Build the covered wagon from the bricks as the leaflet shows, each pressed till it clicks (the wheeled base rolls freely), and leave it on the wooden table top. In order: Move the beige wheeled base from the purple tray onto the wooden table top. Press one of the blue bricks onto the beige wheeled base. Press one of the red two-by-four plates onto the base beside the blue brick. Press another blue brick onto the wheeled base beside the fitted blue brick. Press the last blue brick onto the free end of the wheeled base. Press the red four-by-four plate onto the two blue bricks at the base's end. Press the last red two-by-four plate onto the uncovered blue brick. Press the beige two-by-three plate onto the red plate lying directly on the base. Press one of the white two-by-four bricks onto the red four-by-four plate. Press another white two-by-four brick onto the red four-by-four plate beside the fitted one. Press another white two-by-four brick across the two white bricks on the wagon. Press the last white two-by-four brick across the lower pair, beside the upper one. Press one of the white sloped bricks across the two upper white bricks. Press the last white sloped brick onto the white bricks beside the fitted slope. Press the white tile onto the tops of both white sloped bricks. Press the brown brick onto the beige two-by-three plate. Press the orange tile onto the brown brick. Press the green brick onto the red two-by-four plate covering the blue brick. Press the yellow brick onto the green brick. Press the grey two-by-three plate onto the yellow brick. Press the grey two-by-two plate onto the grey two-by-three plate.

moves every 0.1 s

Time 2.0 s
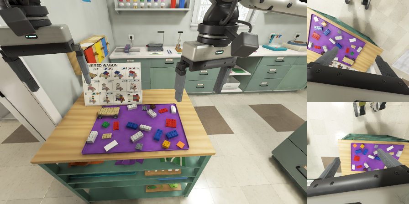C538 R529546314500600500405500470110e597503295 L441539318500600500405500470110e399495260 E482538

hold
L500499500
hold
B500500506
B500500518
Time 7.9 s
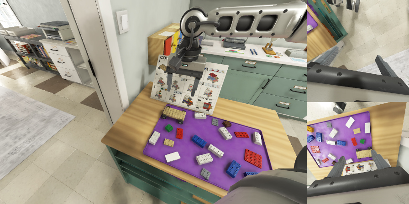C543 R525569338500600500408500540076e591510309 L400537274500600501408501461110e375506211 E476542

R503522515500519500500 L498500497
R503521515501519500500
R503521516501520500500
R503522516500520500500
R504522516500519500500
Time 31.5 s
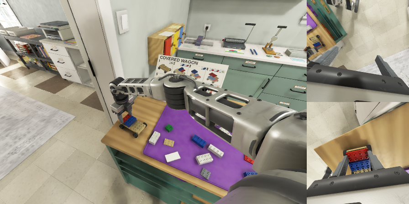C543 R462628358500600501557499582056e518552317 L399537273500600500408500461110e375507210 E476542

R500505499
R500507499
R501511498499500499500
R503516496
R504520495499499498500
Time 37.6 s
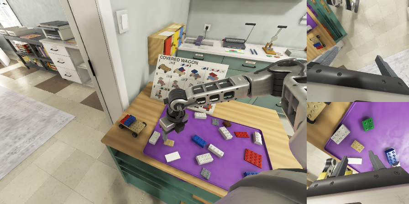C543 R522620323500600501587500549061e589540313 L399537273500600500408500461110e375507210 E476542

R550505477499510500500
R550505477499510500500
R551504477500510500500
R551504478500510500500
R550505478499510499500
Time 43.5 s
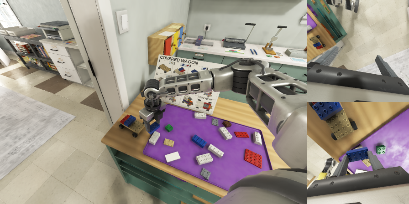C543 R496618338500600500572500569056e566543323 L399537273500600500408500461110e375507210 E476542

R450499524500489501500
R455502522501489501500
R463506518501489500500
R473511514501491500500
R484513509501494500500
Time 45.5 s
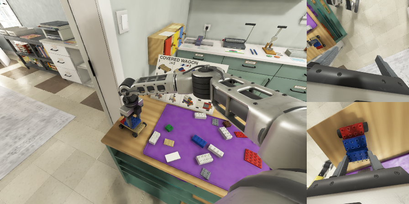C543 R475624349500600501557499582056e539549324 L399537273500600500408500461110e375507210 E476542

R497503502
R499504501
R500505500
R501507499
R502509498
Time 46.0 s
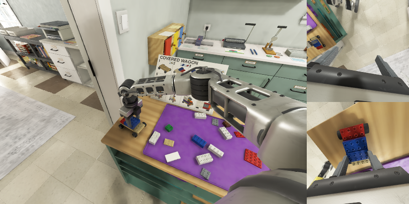C543 R474626349499600501557500582056e538550324 L399537273500600500408500461110e375507210 E476542

R503514496499500499500
R503517496498500498500
R503518495
R503520495498500499500
R503521495
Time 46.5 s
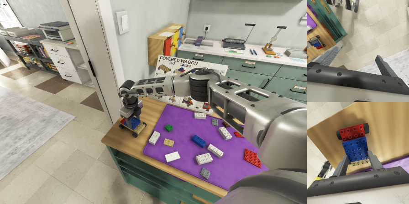C542 R474627350500600501557500582056e537550324 L399537273500600500408500461110e374507211 E476542

hold
hold
hold
hold
R502511497499500500500
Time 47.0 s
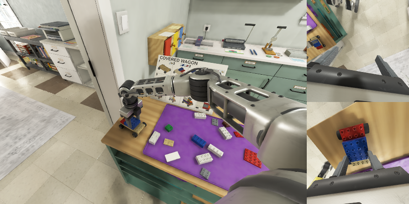C542 R474627350500600501557500582056e537550324 L399537273500600500408500461110e374507211 E476542

R500502499500500500511
R499500500
hold
hold
R501497501
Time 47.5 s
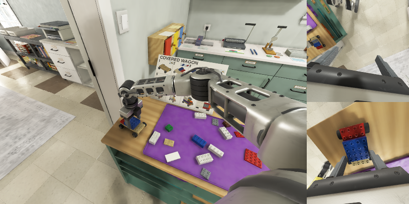C543 R474627349500600501557500582067e538550323 L399537273500600500408500461110e375507210 E476542

R504487500500499500500e508489503
R509477498500497500494e513482506
R520478494500491500500e527486505
R532487491500485500500e538491503
R539496490500481500500e540493501
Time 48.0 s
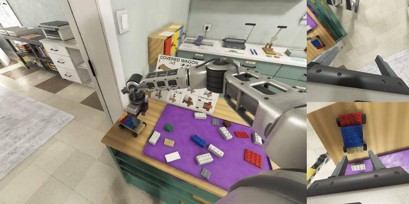C543 R484618346499600501543499590061e549544325 L399537273500600500408500461110e375507210 E476542

R540501490499481500500
R539503490499481500500
R539505490500481499500
R539506489500481499500
R539505489499481500500
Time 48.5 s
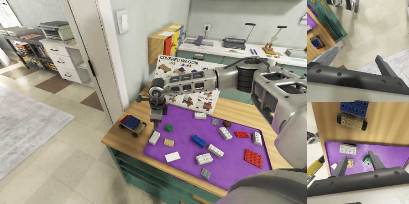C543 R505620340499600501508499600061e569542322 L399537273500600500408500461110e375507210 E476542

R540505490499481500500
R540506490500481499500
R539506490500481499500
R539505490500481500500
R539505489500481500500
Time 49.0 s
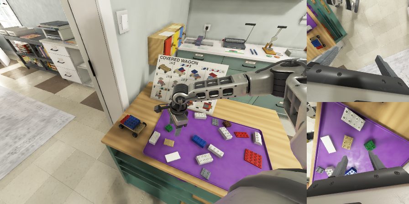C543 R524623335500600501476499597061e588540314 L399537273500600500408500461110e375507210 E476542

R539505489499481500500
R539505490499481499500
R539506490500481499500
R539507490500481500500
R538508490500482500500
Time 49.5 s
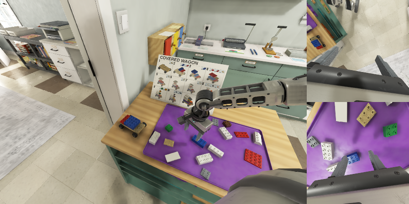C543 R547626328500600500441500581061e603538301 L399537273500600500408500461110e375507210 E476542

R532510491500484500500
R524511494500488500500
R513508497500493499500
hold
hold
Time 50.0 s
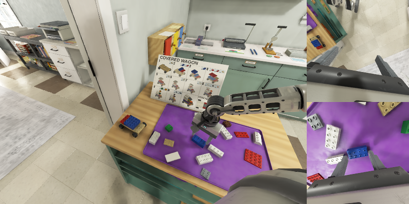C543 R556630326500600500430500571061e609537294 L399537273500600500408500461110e375507210 E476542

hold
hold
R501505500
R501509500
R501509499
R500507500
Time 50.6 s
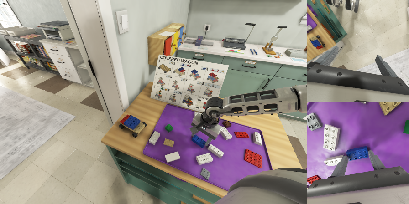C543 R556632326500600500430500571061e608538295 L399537273500600500408500461110e375507210 E476542

R500505500
R500503500
hold
hold
R500500500500500501460
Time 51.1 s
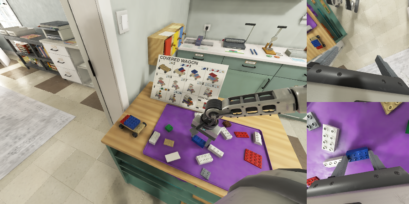C543 R556634326500600500430500571061e607538296 L399537273500600500408500461110e375507210 E476542

R500500500500500501460
R500500500500500500460
hold
hold
hold
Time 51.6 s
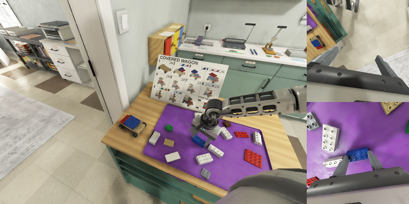C543 R556634326500600500430500571056e608538295 L399537273500600500408500461110e375507210 E476542

R500498500500500500490
R497488501500500500490
R493477502500502500490
R483476504500509500500
R474482505499515500500e489498515
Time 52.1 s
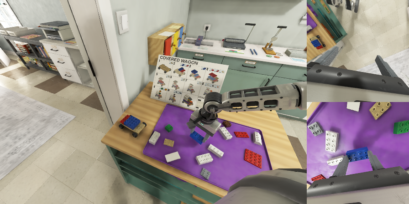C543 R551625327500600500436500577056e608537295 L399537273500600500408500461110e375507210 E476542

R467488507499518500500e481500523
R465493508500518500500
R465497508500518500500
R465498508500518500500
R465499508500518500500
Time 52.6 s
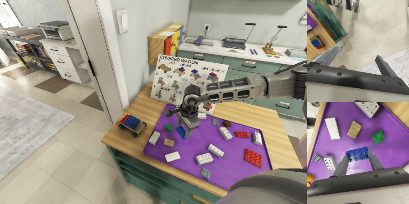C543 R534622331500600499462501593056e596538308 L399537273500600500408500461110e375507210 E476542

R465499508501518500500
R465499508501519500500
R464498508500519501500
R464499508500518501500
R465499508500518500500
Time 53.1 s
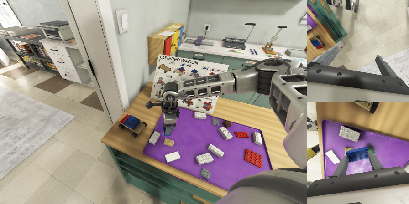C543 R513622336500600500499500600056e581541318 L399537273500600500408500461110e375507210 E476542

R465499508500518500500
R465499508500518500500e467502511
R465499508500518500500
R464498509501518500500
R465500508501518500500
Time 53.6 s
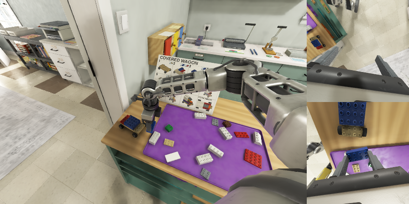C543 R495621341500600500532500595056e563544324 L399537273500600500408500461110e375507210 E476542

R466501508500518501500
R471503507500518501500
R476504505500517500500
R485505503501511500500
R492505502501505500500
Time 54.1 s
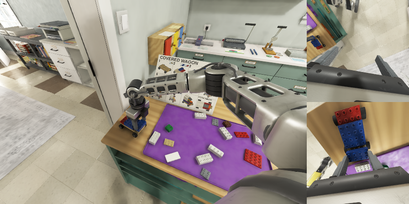C543 R482623344500600500557500582056e549547325 L399537273500600500408500461110e375507210 E476542

hold
R499501500
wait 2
R498501501
R497503502500499500500
R496504502
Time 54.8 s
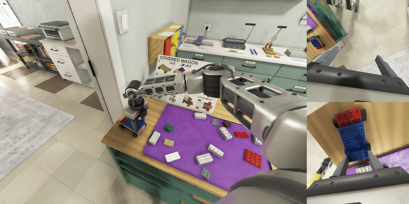C543 R481624344500600500557500582056e547548324 L399537273500600500408500461110e375507210 E476542

R497503502
R499503501
R500504500
R501507499
R501510498
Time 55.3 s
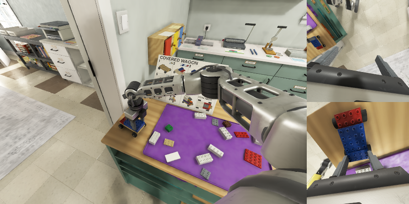C543 R480626345500600500556500583056e546549324 L399537273500600500408500461110e375507210 E476542

R503515496499500499500
R504520495
R503519496499500498500
R504520495
R504521495
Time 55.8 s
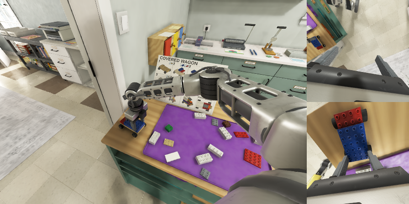C542 R480627346499600500557500582056e545550325 L399537273500600500408500461110e374507211 E476542

hold
hold
hold
hold
R502511497499500499500
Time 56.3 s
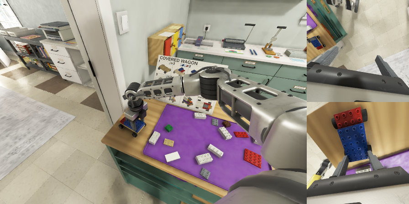C542 R480627346499600500557500582056e545550325 L399537273500600500408500461110e374507211 E476542

R501502500500500500511
R500500500
R499499500
hold
R500497501
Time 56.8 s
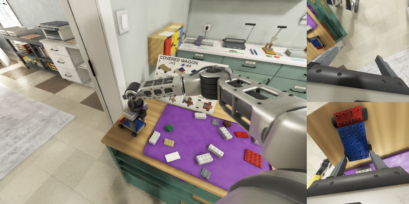C543 R480627345499600500557500582067e546549324 L399537273500600500408500461110e375507210 E476542

R501485501
R505473499500500500494
R520470494
R538475489
R550487487
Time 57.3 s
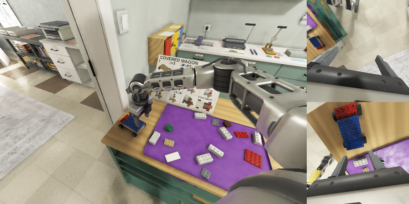C543 R486616343499600501557500582061e557543325 L399537273500600500408500461110e375507210 E476542

R554498485e552491491
R555505484
R555506484
R555507484
R555507484499501499500
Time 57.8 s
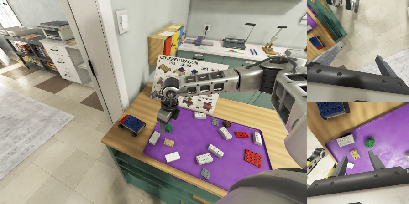C543 R517616334499600501557500582061e584540316 L399537273500600500408500461110e375507210 E476542

R555506484
R554506485
R555506484500500500500
R555506485
R555506484
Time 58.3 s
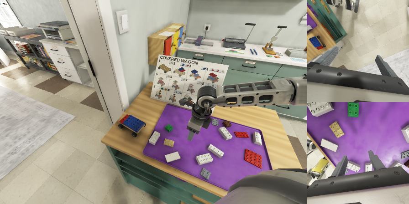C543 R547619325499600501557500582061e607537296 L399537273500600500408500461110e375507210 E476542

R554506485
R554507484
R555507485500501500500
R555506485e517490456
R555505485e512491457
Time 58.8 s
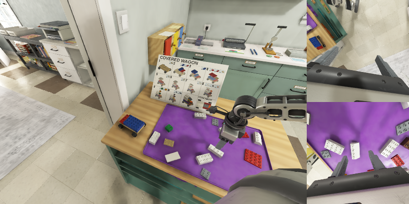C543 R576623316499600501558500581061e619530272 L399537273500600500408500461110e375507210 E476542

R554506484e508491461
R555507484499500499500
R554507485
R550508486
R540511489500501500500
